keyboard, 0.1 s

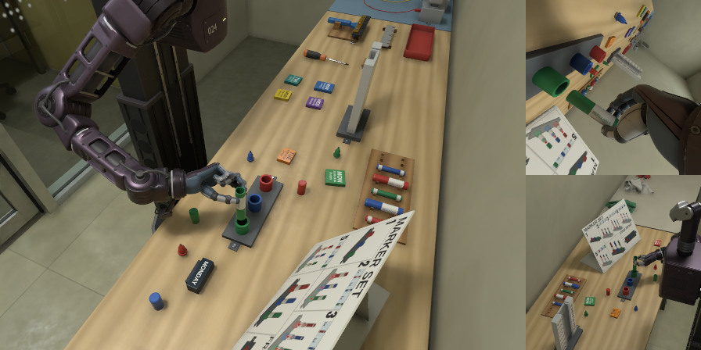R -43 553 461, 89 16 -43, 43 2 90, 17, tips 13 25 104, 20 54 105, 5 54 105, -8 35 48, -18 34 43. Base. Camera 695, 1 73 69, 100 -2 0

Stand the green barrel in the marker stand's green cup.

> f3 x15
